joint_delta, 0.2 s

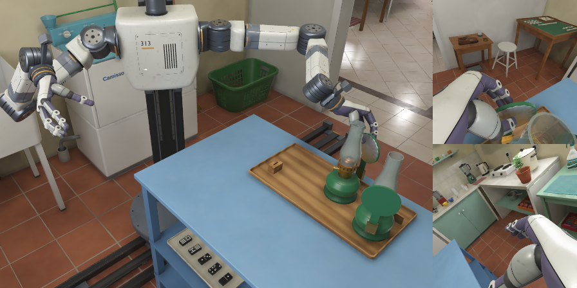R joints 43 52 -11 122 61 -72 91, 566 -225 1200, 37 80 -47, 90 -44 -4, 96, tips 15 -12 123, 21 106 124, 4 106 125, -13 107 122, -28 104 102. L joints 85 81 -91 100 33 -84 147, 549 619 1025, 62 22 -75, 31 -95 -3, 21, tips 15 -29 124, 24 -65 126, 6 -65 125, -10 -40 61, -21 -39 56. Torso joints 698. Base. Camera 1457 0 1729, -80 12 -59, 15 99 0

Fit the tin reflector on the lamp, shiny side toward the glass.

L502505502508501495498499t500500500i500501500m500500500r500500502l500499503 B500500500
